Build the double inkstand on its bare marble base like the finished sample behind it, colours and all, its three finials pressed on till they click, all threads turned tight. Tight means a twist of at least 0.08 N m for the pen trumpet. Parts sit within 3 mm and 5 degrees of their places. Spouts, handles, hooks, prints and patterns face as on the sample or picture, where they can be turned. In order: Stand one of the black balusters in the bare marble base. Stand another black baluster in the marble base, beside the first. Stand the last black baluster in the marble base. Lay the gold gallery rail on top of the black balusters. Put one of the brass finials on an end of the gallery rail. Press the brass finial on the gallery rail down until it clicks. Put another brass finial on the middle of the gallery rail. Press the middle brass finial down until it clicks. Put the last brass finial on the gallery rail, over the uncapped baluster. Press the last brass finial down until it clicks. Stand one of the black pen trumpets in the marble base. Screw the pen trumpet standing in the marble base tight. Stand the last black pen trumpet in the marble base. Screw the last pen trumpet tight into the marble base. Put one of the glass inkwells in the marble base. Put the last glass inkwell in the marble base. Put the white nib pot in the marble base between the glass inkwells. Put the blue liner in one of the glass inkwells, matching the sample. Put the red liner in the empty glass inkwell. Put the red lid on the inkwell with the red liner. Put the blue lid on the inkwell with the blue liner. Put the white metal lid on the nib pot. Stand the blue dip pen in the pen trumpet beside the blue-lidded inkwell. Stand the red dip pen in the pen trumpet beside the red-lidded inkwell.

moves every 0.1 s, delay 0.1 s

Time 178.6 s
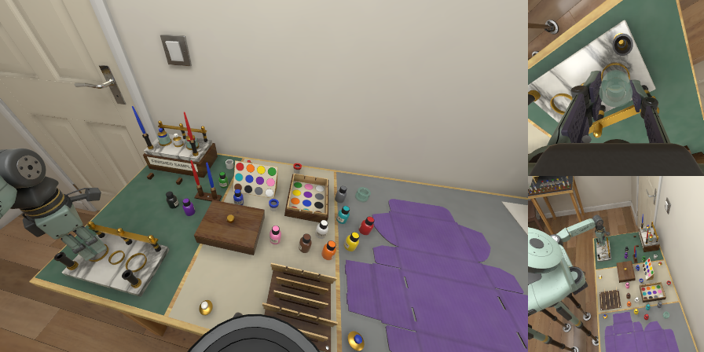C543 R388623314500600500428500569040e408562226

R499509499
R500508499
R500507500
R500506500
R500504500
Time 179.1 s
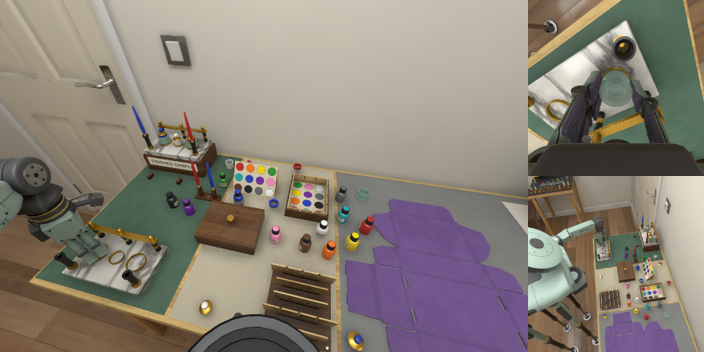C543 R387627314500600500428500569040e408564225

hold
hold
hold
R500500500500500500510
R500500500500500500509
hold
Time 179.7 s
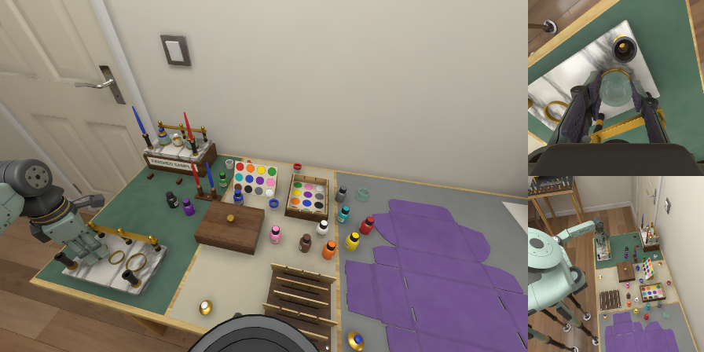C543 R387627314500600500428500569046e408565225

hold
R500495500
R501486500
R506474502
R516464504500501500500
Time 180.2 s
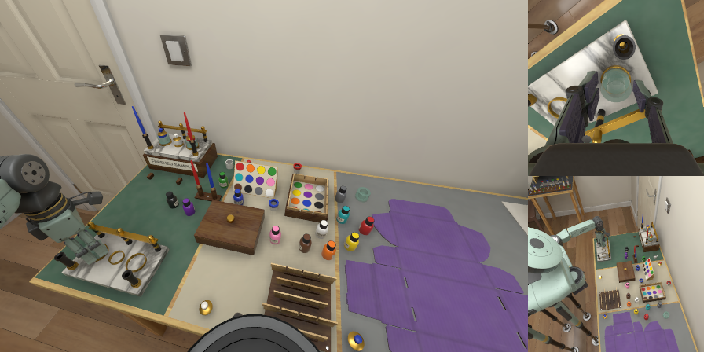C543 R388621314500600500428500569049e408562225

R528462507500503500506
R539467511500505500500
R547473513500509500500
R550480514500512500500
R553485515500515499500
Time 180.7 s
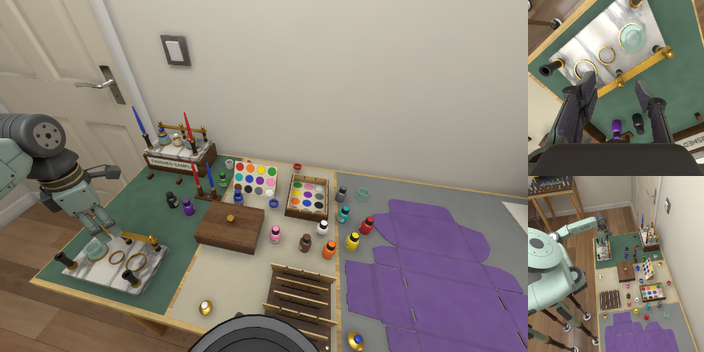C543 R412604320499600501439499579055e410553229

R555488515499518499500
R553492515499519500500
R555494515500519499500
R555495515500519499500
R554496515500519499500
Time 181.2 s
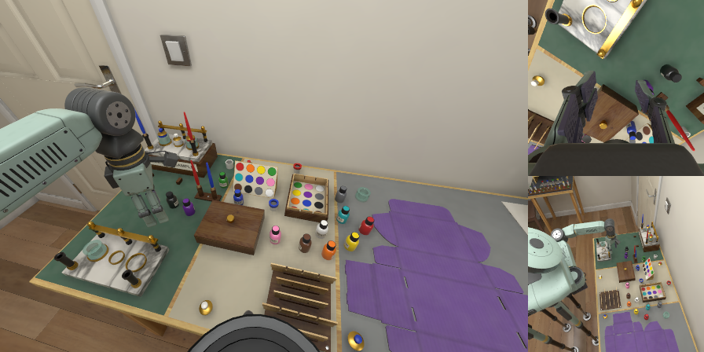C543 R441601328500600500469500595055e410549242

R554498515500519500500
R554499515500519499500
R554500515500519499500
R554500515500519499500
R554500515500519500500e514493543
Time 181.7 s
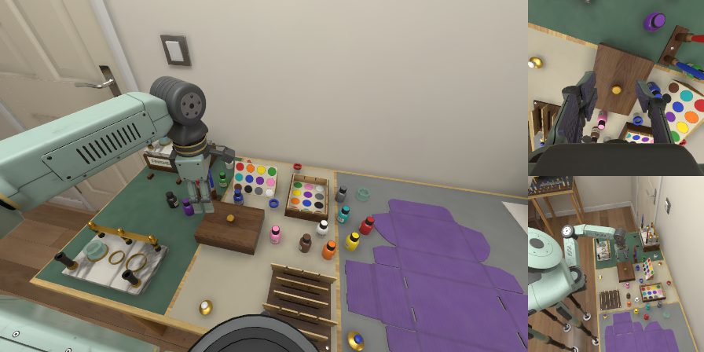C543 R470600336500600500504500600055e414547262

R554500515500519500500e514503547
R554500515501518499500e515514551
R555500515500519499500e519513552
R553500515500519499500e525503547
R555500515500519500500
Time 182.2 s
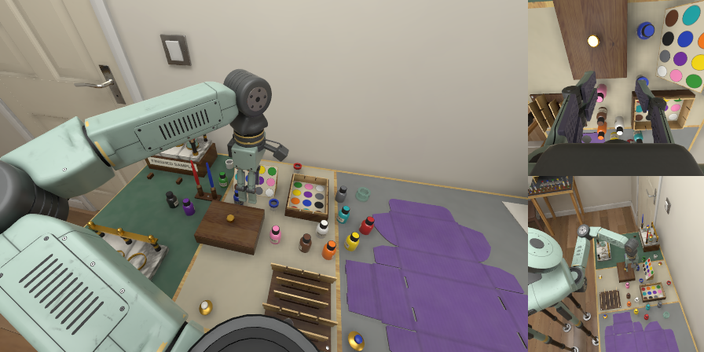C543 R495600343500600499534501594055e424550288

R556501515501519500500
R555500515501519499500
R554500515500519499500
R553501515500519499500
R555503515501519499500
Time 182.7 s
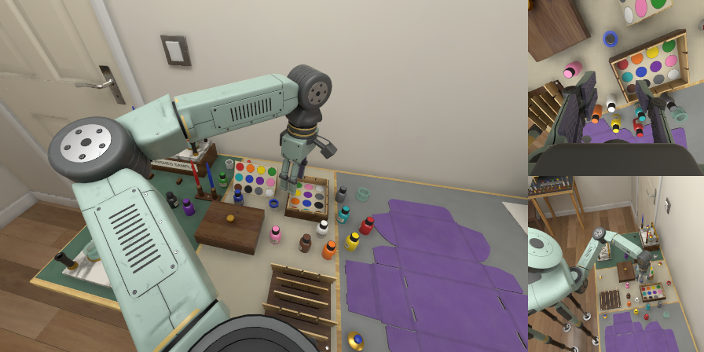C543 R524600350500600499565501576055e444550310

R555504515501519500500
R555504516501519500500
R553506515501519500500
R553508515501519499500
R555510515500518499500
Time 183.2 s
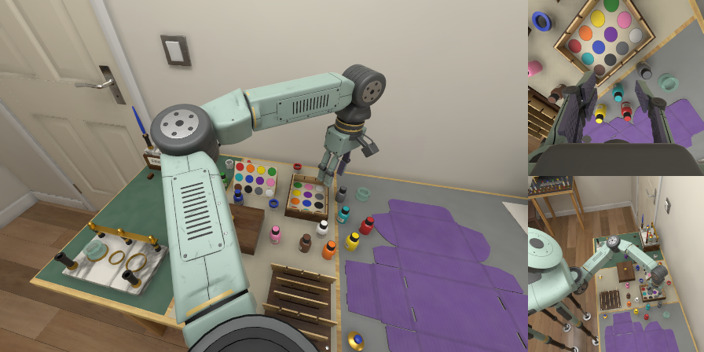C543 R556604359499600499589501547055e470553324

R553514516500516499500
R551518515501513499500e550508510
R546525514501510499500e544508506
R538531511501506499500e536513505
R525532508501503499500e522516504
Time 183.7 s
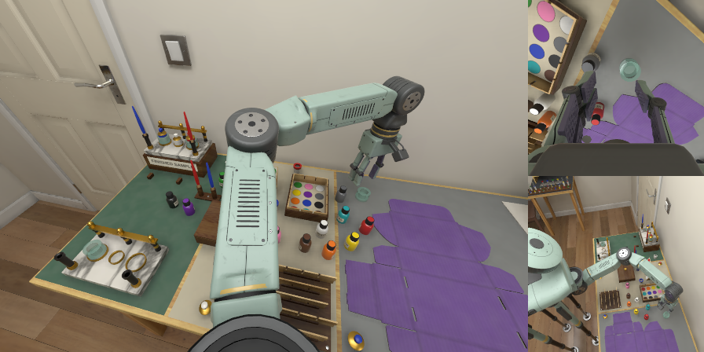C543 R578614365500600499596501529055e495558330

R512528505e509514503
R503518503e500510502
hold
R499502500
hold
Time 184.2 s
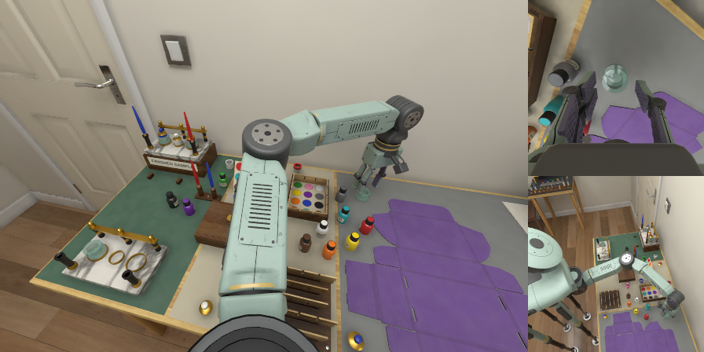C543 R581622366500600500596500528055e498563331

hold
R499505500
R499511499
R499517499
R500519499
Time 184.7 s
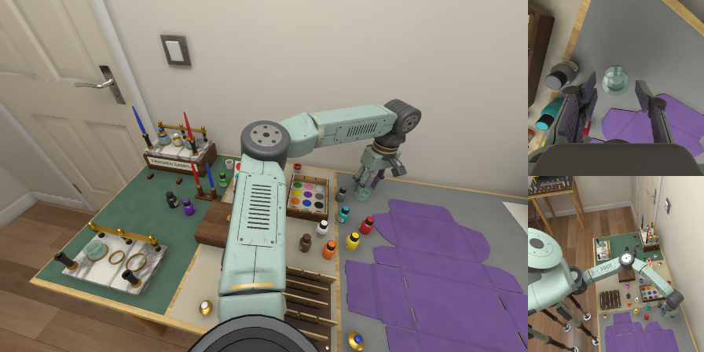C543 R581626366500600500596500529055e497565331

R500517500
R500512500
R500506500
hold
hold
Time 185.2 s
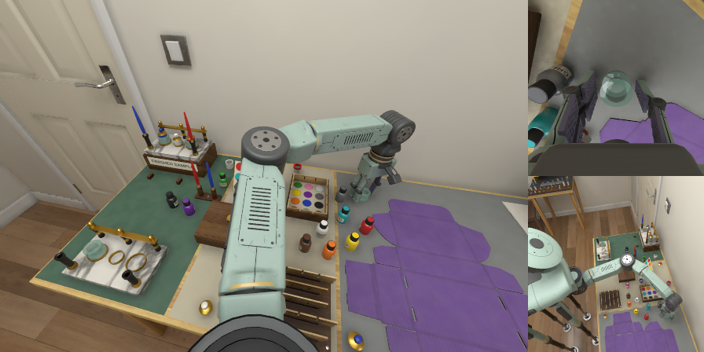C543 R581632366500600500596500529055e497567331

R500500500500500500479
hold
hold
hold
hold
hold
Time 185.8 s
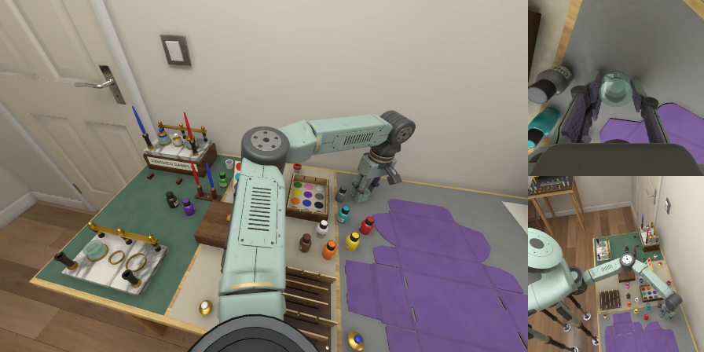C543 R581632366500600500596500529041e497567331

hold
R500500500500500500493
R500498500
R500490500500500500504
R499480500
R497465499
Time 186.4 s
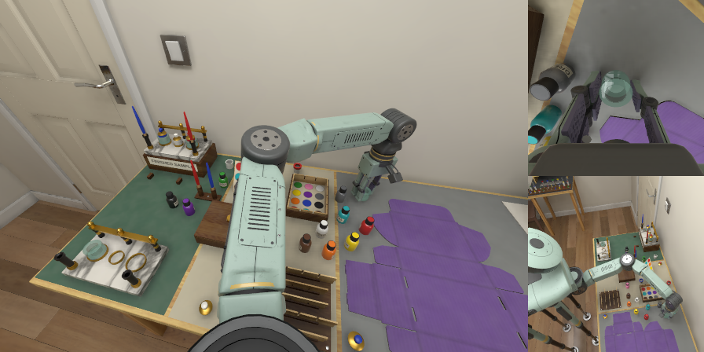C543 R581628365500600500596500529040e497565331

R493454498
R486449495
R477452491
R466459488
R458468485
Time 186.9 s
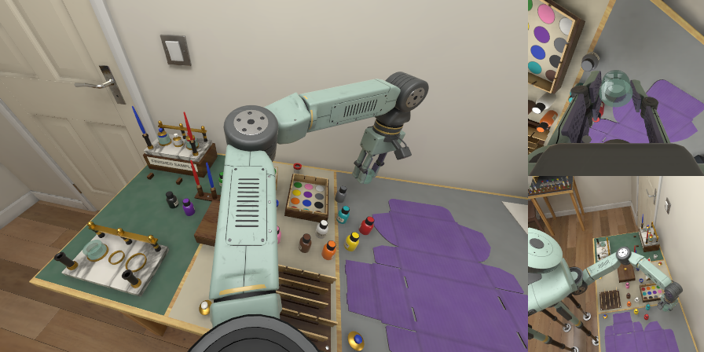C543 R569602361501600501596499529040e488553328

R451479483
R447488481
R446496481
R445499481
R447501481
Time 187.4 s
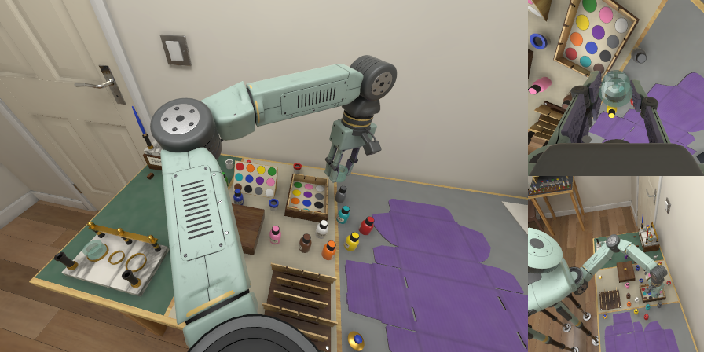C543 R545597353501600501596499529040e461549320

R445501480
R445501480
R446500481
R446500481
R446501480
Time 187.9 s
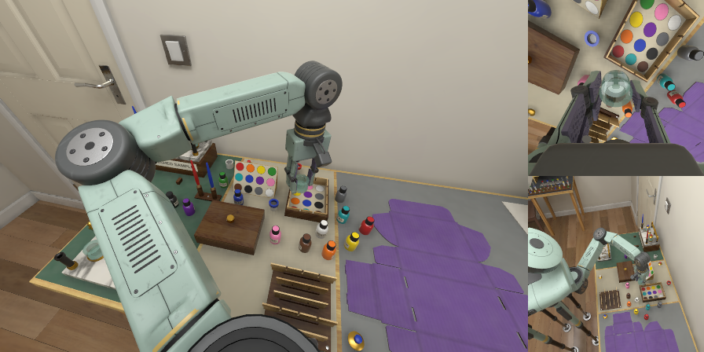C543 R513597342501600501596499529040e435552304

R445501480
R446500481
R446500481e468500450
R446501481e472493444
R446500481e475499445
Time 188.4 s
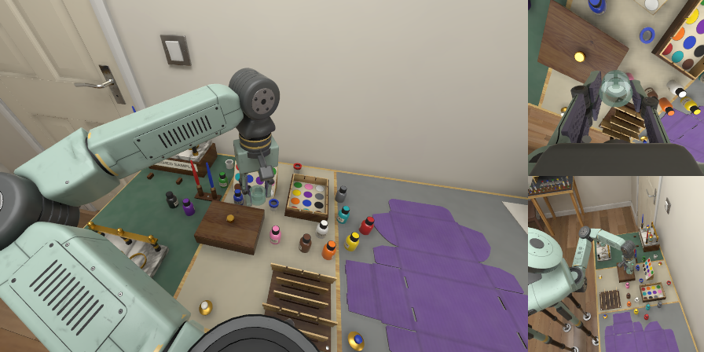C543 R487598332500600500596499529040e417554279

R447500481e480500445
R445500481e485498443
R445500480e488503446
R447500481e493501449
R447500482e497497449
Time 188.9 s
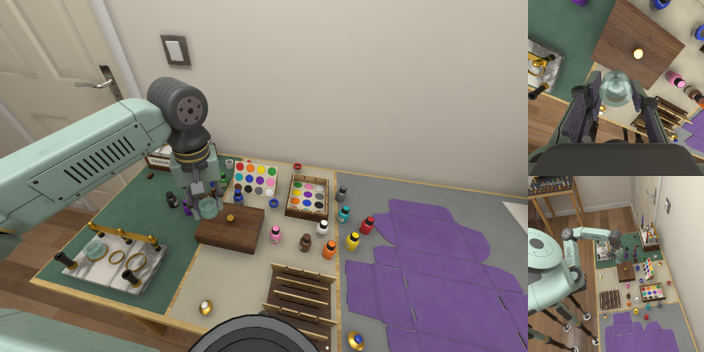C543 R456598321501600500596499529040e408556249

R446500481e499502454
R446501481e502501456
R446505481e505498458
R448510482e504504465
R452519483e501515471
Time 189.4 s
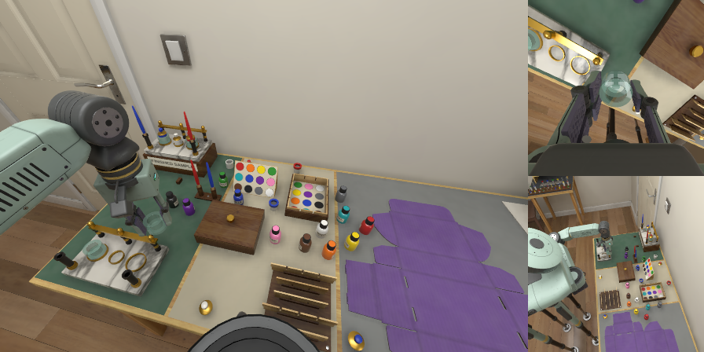C543 R428601312501600500596499529040e409557226

R458529485
R469538489
R480543493
R491536497
R497524500
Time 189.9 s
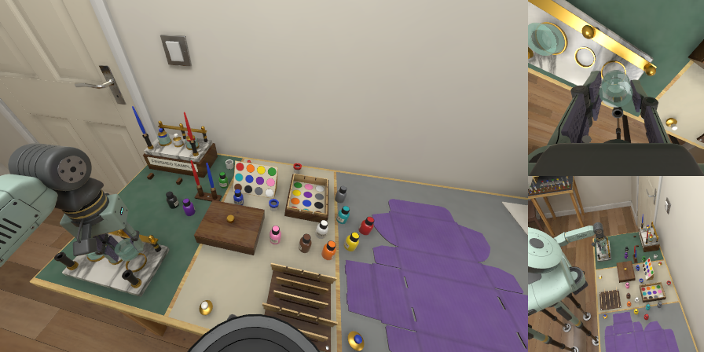C543 R416619307501600500596500529040e409569218

R500512500
hold
hold
hold
R500505500
R500509499
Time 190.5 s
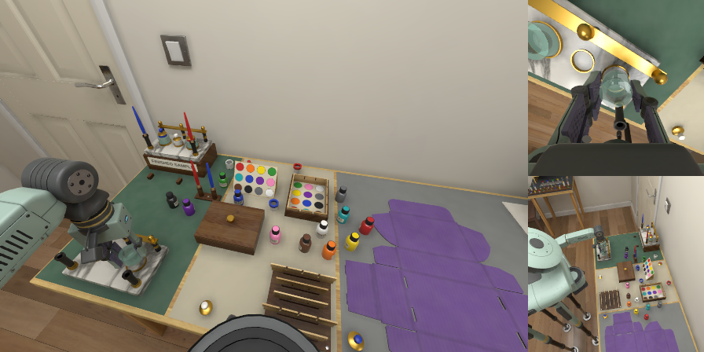C543 R416622307500600500596500529040e408571218

R500510499499500500500
R500508499
R500508500
R500507500
hold
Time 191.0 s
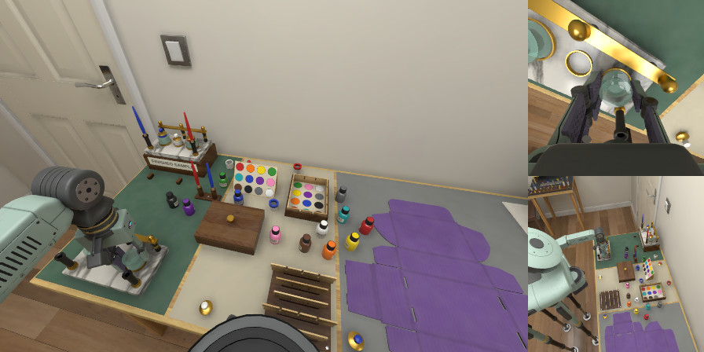C543 R416627307500600499596500529040e408573218

hold
hold
R500500500500500500510
R500500500500500500509
hold
hold
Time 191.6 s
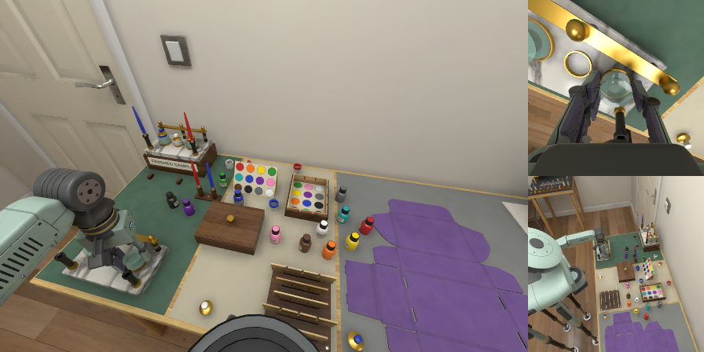C543 R416627307500600499596500529049e408573218

R500495500
R500486500
R501472502
R503459506
R506451514500500500494
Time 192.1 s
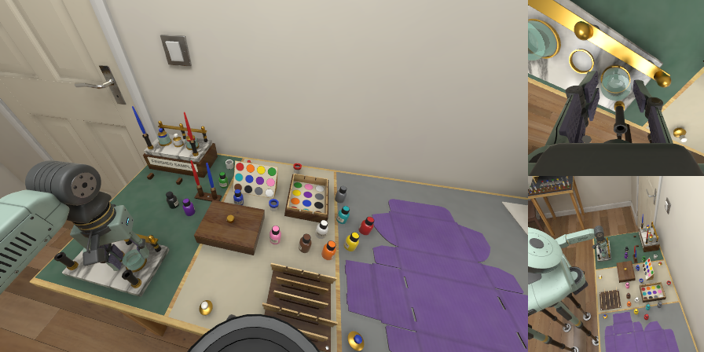C543 R416619307500600499596500529049e409567219

R509451521
R514455530
R517462537
R520469544
R522476548
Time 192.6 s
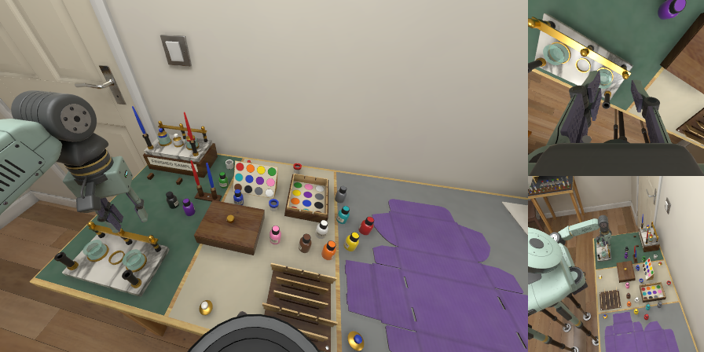C543 R423596322500600499596500529043e409554239

R523483549e508482551
R523488552
R524492553501500500500
R524495551
R524498552
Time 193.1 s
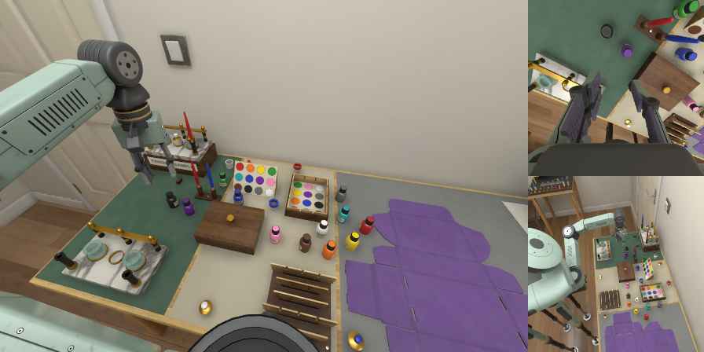C543 R435588349500600499596500529043e415548267

R523501553
R523504553
R524506552
R523510551
R523514552
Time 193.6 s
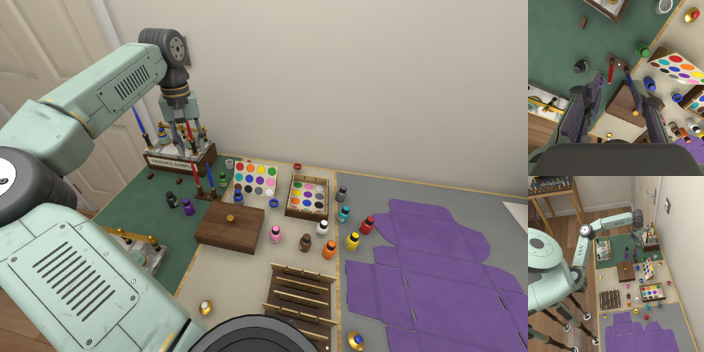C543 R448589376501600499596500529043e428549294

R521519550
R521525548
R519533544
R516542538
R512547529502500501500
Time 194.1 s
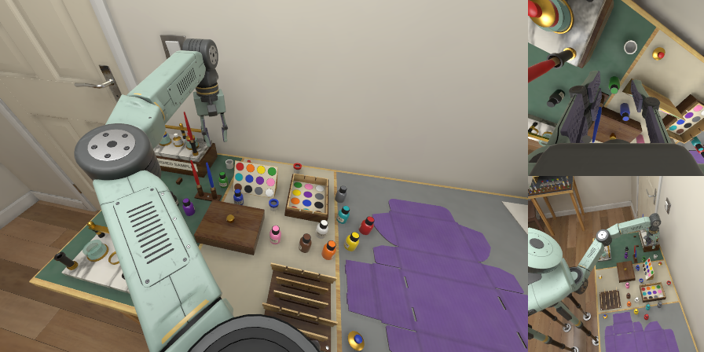C543 R460603402501600499596500529043e447558315

R507549519
R503545511
R500536505
R500521501
hold
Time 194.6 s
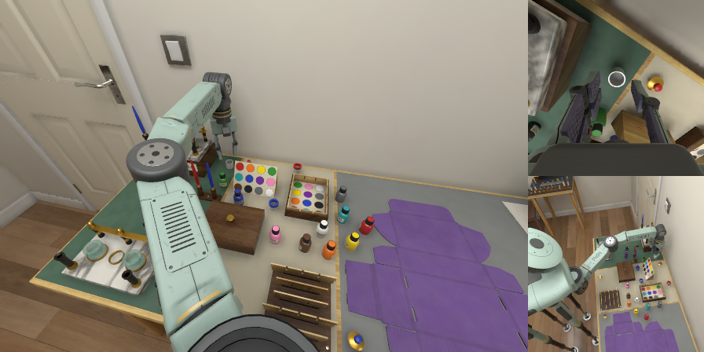C543 R463622408500600500596500529043e449568319

hold
R499500500
hold
hold
R501509499
R502518497
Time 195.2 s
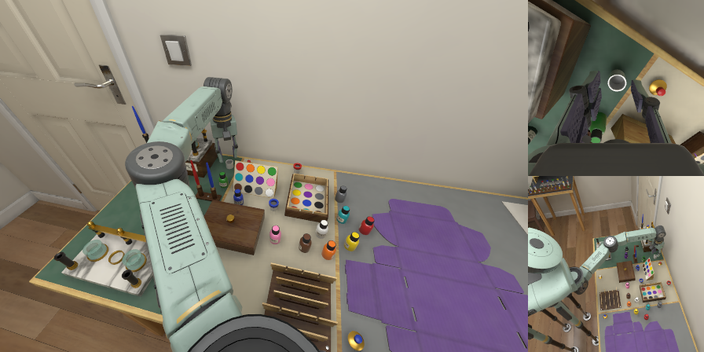C543 R463623408500600500596500529043e448568319

R501521498
R501517499
R501510499
R500504500
hold
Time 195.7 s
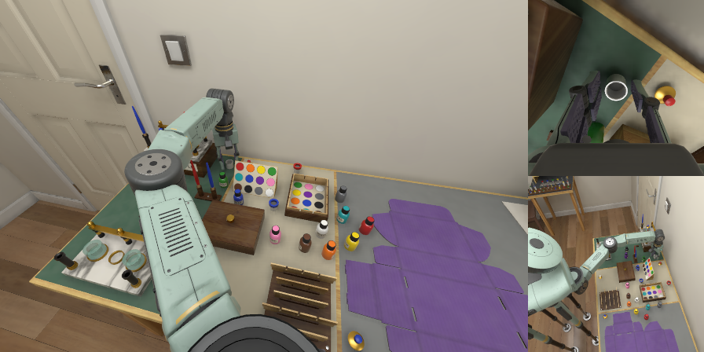C543 R463632407500600500596500529043e447572318

R500500500500500500479
hold
hold
hold
hold
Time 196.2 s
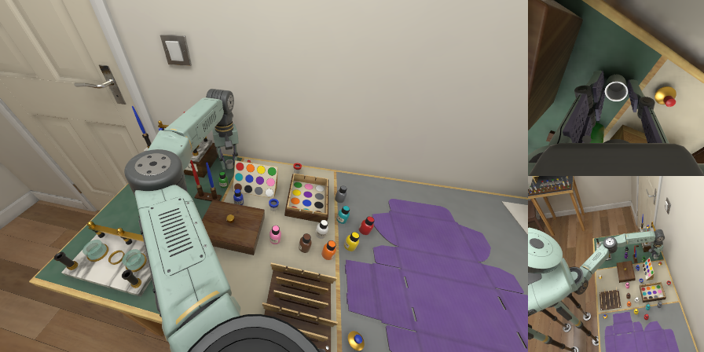C543 R463632407500600500596500529029e447572318

hold
R500498500
R500491500500500500493
R500480500500500500504
R499466498
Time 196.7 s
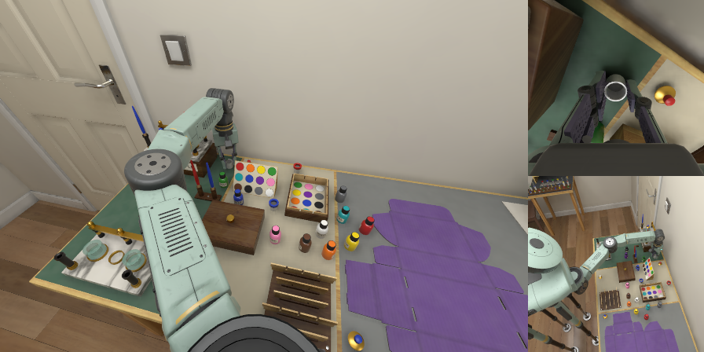C543 R463628407500600500596500529028e447570318

R497455495
R493448489
R489448483499498500500
R485451477499496500500
R482457472499495500500
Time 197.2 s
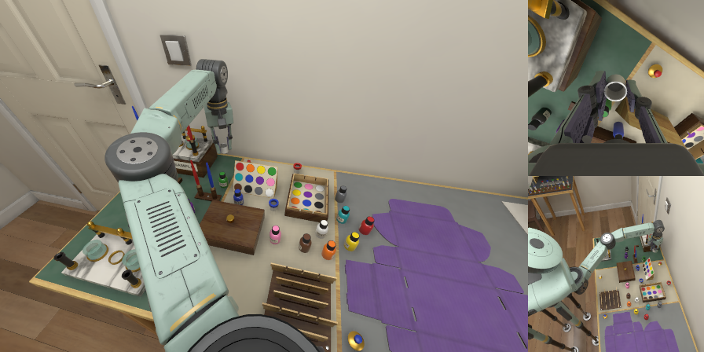C543 R460605402500600500595500530028e444557313

R478463465500494500500
R475468460500493499500
R473475456499493499500
R472481455499493499500e472484458
R470488453499493500500
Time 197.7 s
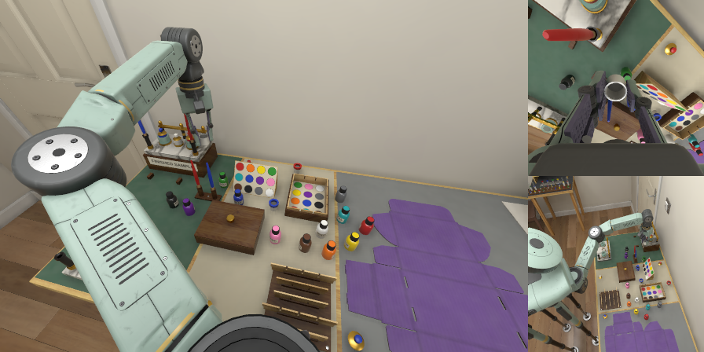C543 R446587380500600501591500542028e428547293

R469491453499493500500
R469495452499493500500
R470498452499493499500
R470500451499493499500
R469502452499493500500
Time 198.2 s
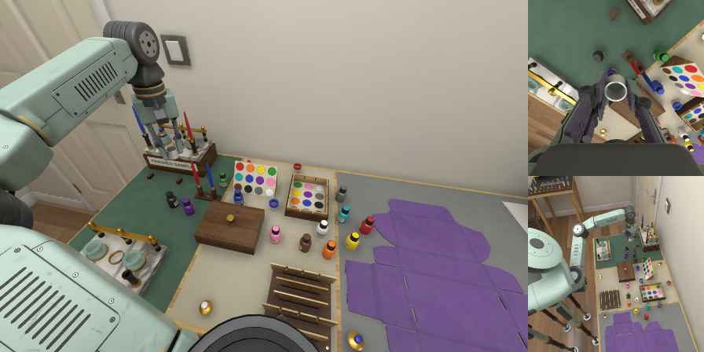C543 R430584354500600501585500553028e416545268

R470505453499493500500
R469508453500493500500
R470512453500493499500
R471515454499493499500
R472520457499493500500
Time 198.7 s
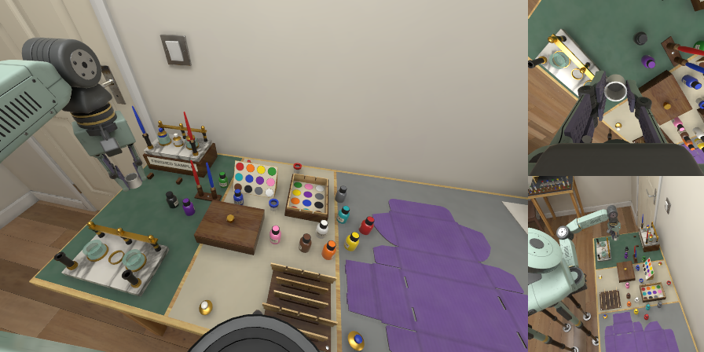C543 R416588332500600501578499563028e410549242

R473527459499493500500e498514457
R476535463500494500500e499517461
R480541468500494500500e500519465
R486545478
R492544487500497500500
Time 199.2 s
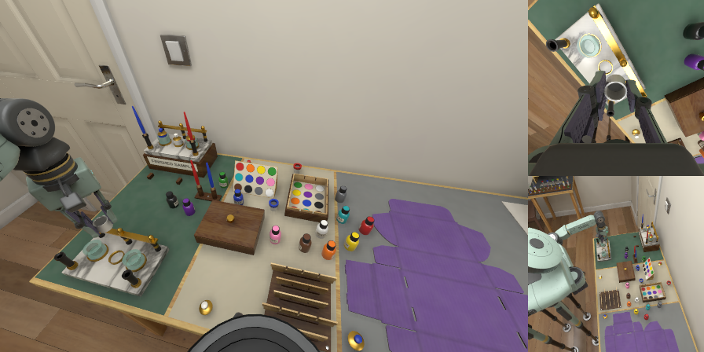C543 R403607312500600501570500571028e410558223

R496537494
R499524498
R500512500
hold
hold
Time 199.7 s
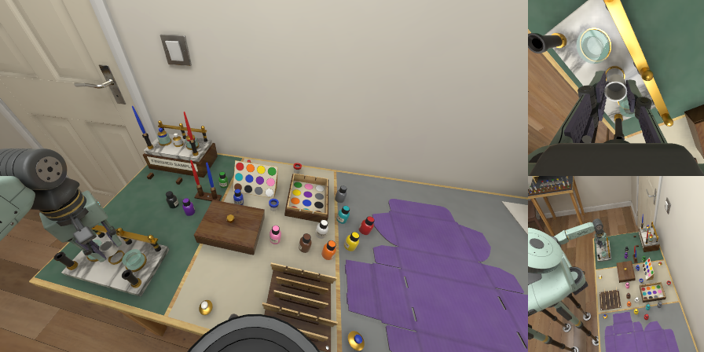C543 R402619311500600501569500573028e409564220

hold
R500507499
R500514499499500500500
R500515499
R500512500
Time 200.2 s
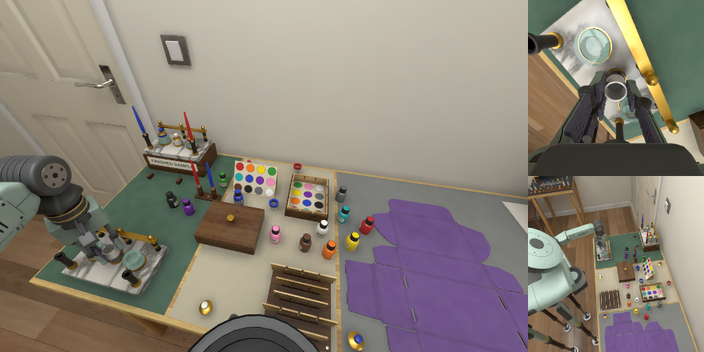C543 R402623310500600500569500573028e409566220

R500511500
R500509500
R500505500
hold
hold
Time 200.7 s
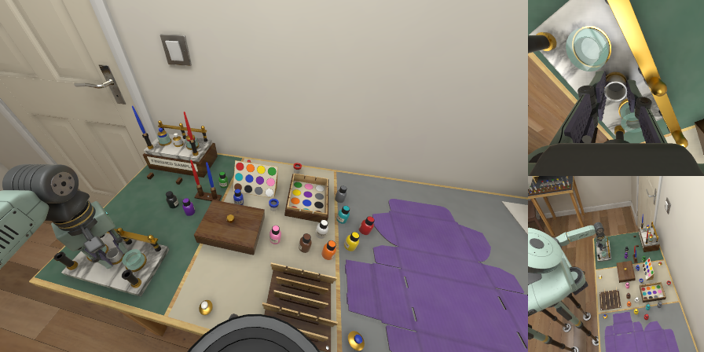C543 R402627310500600500569500573028e408568220

R499500500500500500510
R500500500500500500509
R500500500
hold
R500498500
R500491500
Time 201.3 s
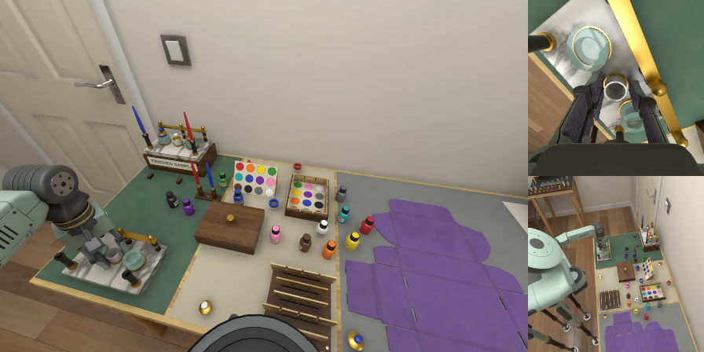C543 R402627310500600500569500573037e408568220

R501481501
R507469503
R516461507500500499508
R528462512
R539469517
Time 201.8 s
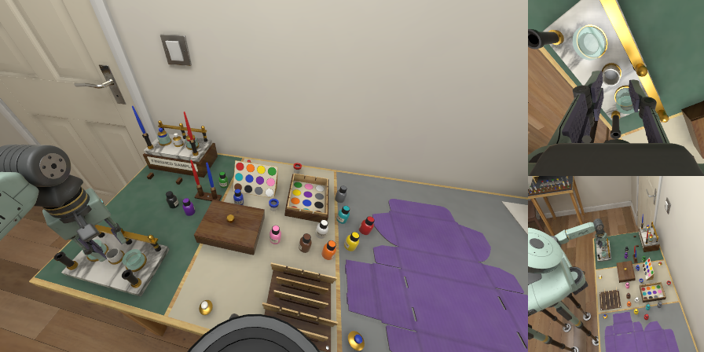C543 R406613312500600500569500573040e409560223

R546480520
R549488521
R550495521500500500500
R552498522
R551500522
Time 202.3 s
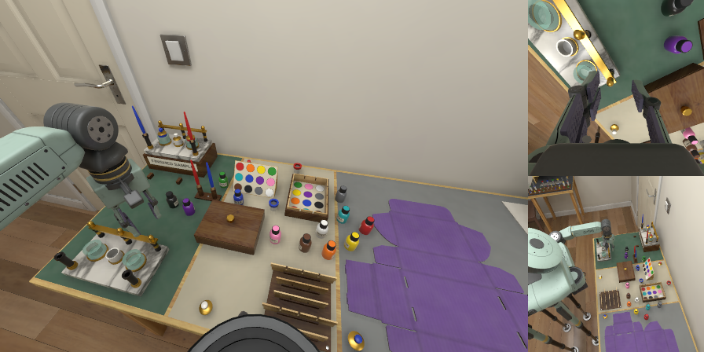C543 R431605323500600500569500573045e409553238

R551500523e504488537
R550500522e506488539
R551500522e507492542
R550500522e505506547
R551501523e508508549
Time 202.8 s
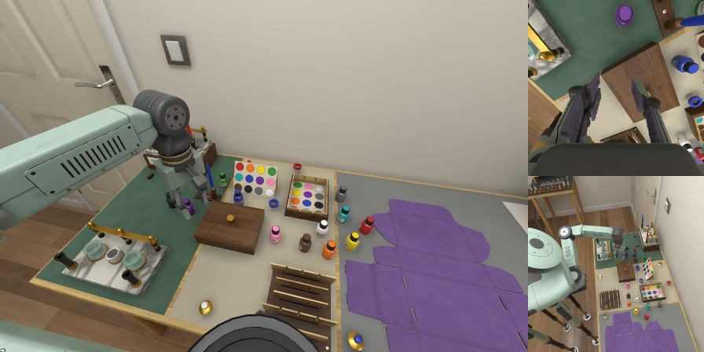C543 R458605334500600500569501573045e412549260

R552501523
R550500521
R551501522
R550505522e521510549
R548510521e522516548
